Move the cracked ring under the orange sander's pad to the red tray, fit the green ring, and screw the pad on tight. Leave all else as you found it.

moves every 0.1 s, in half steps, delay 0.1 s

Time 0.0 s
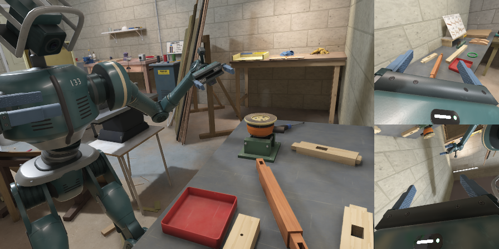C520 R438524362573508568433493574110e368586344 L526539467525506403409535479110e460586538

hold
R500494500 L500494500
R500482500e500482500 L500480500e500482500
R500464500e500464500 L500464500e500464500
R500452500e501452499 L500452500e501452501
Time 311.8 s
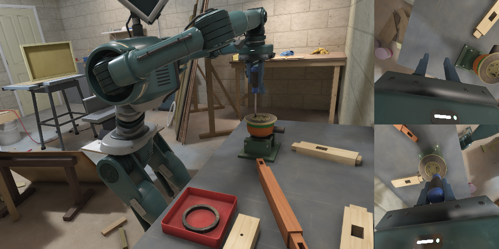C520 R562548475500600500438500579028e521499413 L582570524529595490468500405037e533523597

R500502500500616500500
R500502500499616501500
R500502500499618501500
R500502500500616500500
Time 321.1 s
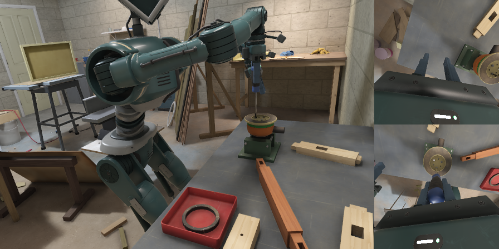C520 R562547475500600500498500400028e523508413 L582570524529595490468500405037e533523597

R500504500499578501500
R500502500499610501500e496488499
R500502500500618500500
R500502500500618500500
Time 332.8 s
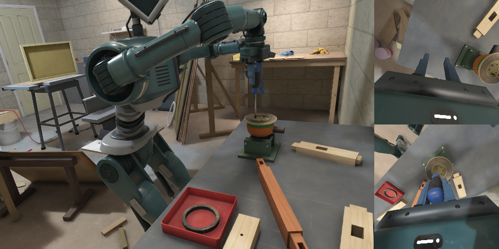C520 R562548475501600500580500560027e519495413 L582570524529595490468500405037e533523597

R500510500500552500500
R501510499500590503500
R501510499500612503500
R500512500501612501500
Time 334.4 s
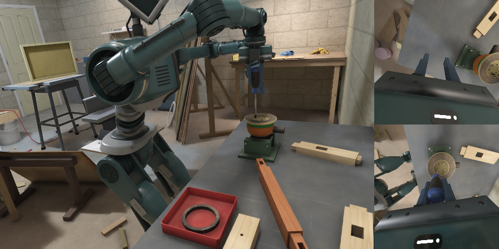C520 R562547475500600500595500469028e517489415 L583570524529595490468500405037e533523597

hold
hold
hold
R503474500499498499500 L503492494501496507510
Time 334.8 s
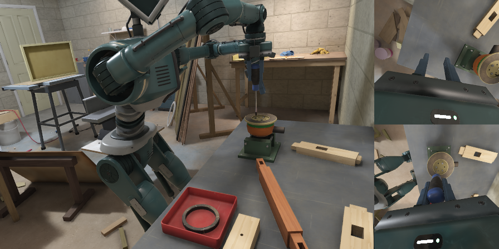C520 R562545475501600500595499469028e517489415 L582570524529595490468500405037e533523597

R506454500500496494500 L507482487501490516500
R517456500503488486500 L513470479501484524500
R527476499504480476500 L516464473501480530500
R533490501506476469500 L514460469501478533500
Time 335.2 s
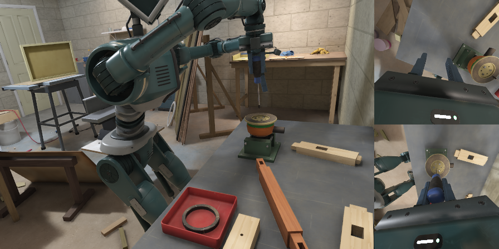C520 R565538475510599501597490477028e515486414 L585565520515599494478497402047e541521589

R531500503506476469500 L511462466501478533500
R528508506506478469500 L510466465501478533500
R527514510506478469500 L508468460501478533500
R524518513506478469500 L507472459501478533500
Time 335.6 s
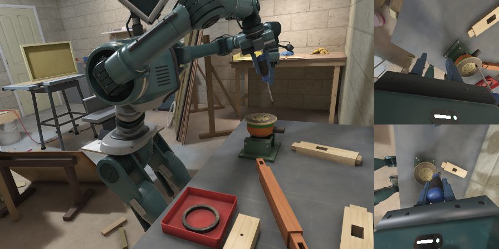C520 R571539476530595507595471491028e514485410 L587558514495600495493495400047e548519579

R521522516507478467500 L503476458501480533500e530474433
R520530517506478466500 L501478456501480533500e524470436
R517536520506480466500 L500478452503478531500e520470435
R513536524506482469500 L497482449503478531500e520476429
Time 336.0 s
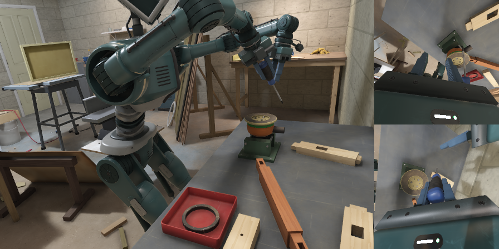C520 R576545480552584518584446505028e513488404 L587552503469595494511498401047e555513562

R509538523506482472500 L498486448501478533500e515492431
R507530516504486479500 L496488445501480533500e515502425
R504520513503492486500 L493492445503480531500
R501510507501496493500 L489498452503482525500
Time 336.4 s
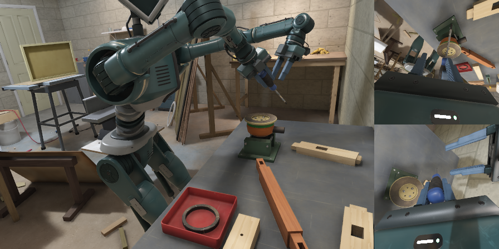C520 R578551483562574526574434511028e514491403 L586550492449585490526504403047e558512547

R500502503 L487506462500486520500
L482520476500492511500
L477530486
L477532494
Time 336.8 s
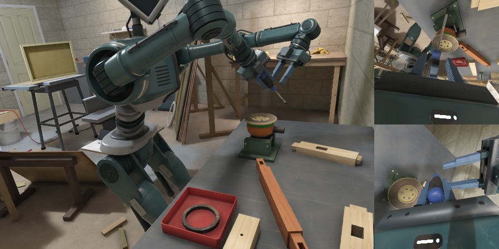C520 R578552484563573527573433511028e515492403 L583553486442580487532508405047e559516543

L480528494
L489516497
hold
hold
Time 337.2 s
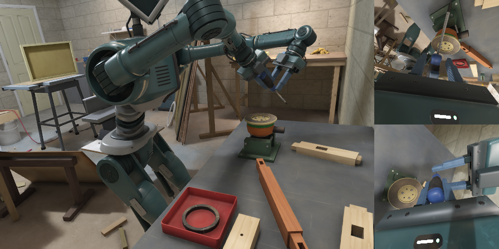C520 R578552484563573527573433511028e515492403 L580557485442580487532507405047e559518546

L500500500499500501460
L500500500499500501460
L500500500500500500460
hold
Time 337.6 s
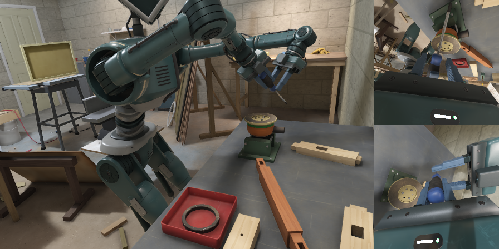C520 R578552484563573527573433511028e515492403 L580557485442580486532507405047e559518546

hold
L500500500500500500460
L500500500500500500465
hold
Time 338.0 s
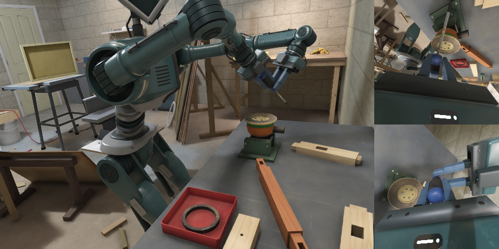C520 R578552484563573526573433511028e515492403 L580557485442580487532507405025e559518546

hold
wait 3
R500500500500500500528
hold
hold
